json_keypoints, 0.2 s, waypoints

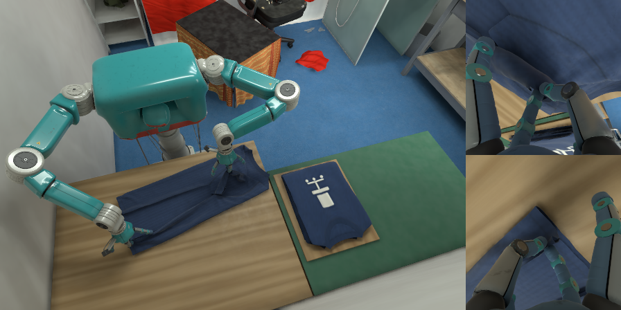R 542 -236 53, 19 1 -98, -97 -15 -19, 0, tips 0 -3 123, 75 0 122, 0 11 123, -82 0 120. L 373 225 100, 19 3 -98, -97 -12 -19, 0, tips 0 3 121, 76 0 122, 0 -6 127, -75 0 122. Base. Camera 883 80 1132, -48 16 -86, 31 95 0
{"right": {"points": [519.4, -237.5, 171.3, 552.0, -234.2, 55.4, 532.5, -237.3, 51.6], "thumb": [0.0, -2.9, 123.1], "index": [75.3, 0.0, 121.7], "middle": [0.0, 10.6, 122.5], "ring": [-81.7, 0.0, 119.6]}, "left": {"points": [349.9, 221.6, 217.5, 363.1, 223.6, 97.8, 382.6, 226.0, 101.7], "thumb": [0.0, 2.9, 120.8], "index": [75.5, 0.0, 121.6], "middle": [0.0, -5.5, 126.9], "ring": [-75.1, 0.0, 122.1]}, "base": [0.0, 0.0, 0.000]}

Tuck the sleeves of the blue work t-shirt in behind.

{"right": {"points": [510.1, -240.3, 164.5, 543.9, -236.5, 49.0, 524.5, -239.5, 45.0], "thumb": [0.0, 27.5, 94.5], "index": [75.4, 0.0, 121.6], "middle": [0.0, -30.5, 82.0], "ring": [-84.7, 0.0, 117.3]}, "left": {"points": [338.7, 220.4, 203.9, 353.3, 222.0, 84.4, 372.8, 224.6, 88.5], "thumb": [0.0, -24.1, 96.5], "index": [75.6, 0.0, 121.6], "middle": [0.0, 41.9, 73.6], "ring": [-74.8, 0.0, 122.3]}, "base": [-0.2, 0.0, -0.001]}
